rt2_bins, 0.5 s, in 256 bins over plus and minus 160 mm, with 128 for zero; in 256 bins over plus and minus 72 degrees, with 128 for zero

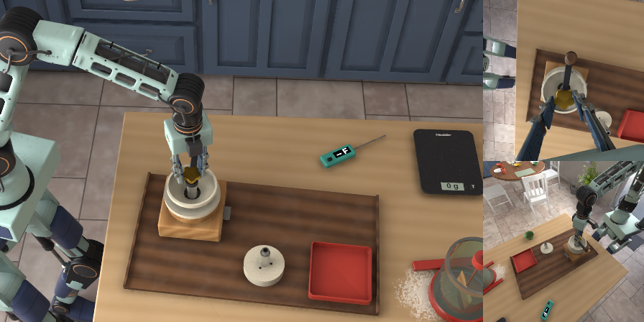R 486 102 1116, 0 0 -100, 81 58 0, 42. Camera 828 -855 2551, -13 57 -81, 97 25 2

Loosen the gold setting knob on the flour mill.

0 129 127 128 128 127 234 194
